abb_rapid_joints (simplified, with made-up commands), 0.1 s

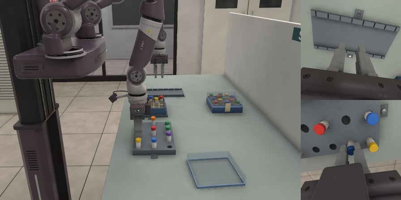R joints 0 45 39 113 0 -17 0, 289 -188 54, 0 0 -100, 0 -100 0, 16. L joints 32 57 4 105 0 14 -123, 387 396 106, -1 0 -100, 100 -1 -1, 26. Torso joints 880. Base. Camera 330 -1056 510, 0 94 -35, 100 -1 -1
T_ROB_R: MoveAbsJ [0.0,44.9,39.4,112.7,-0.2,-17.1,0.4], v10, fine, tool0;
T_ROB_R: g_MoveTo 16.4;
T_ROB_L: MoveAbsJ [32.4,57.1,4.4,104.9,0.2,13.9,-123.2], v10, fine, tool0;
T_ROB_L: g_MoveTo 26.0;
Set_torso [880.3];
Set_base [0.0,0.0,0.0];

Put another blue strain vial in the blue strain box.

T_ROB_R: MoveAbsJ [0.2,44.4,39.3,113.1,-0.2,-16.9,0.3], v20, fine, tool0;
T_ROB_R: g_MoveTo 0.4;
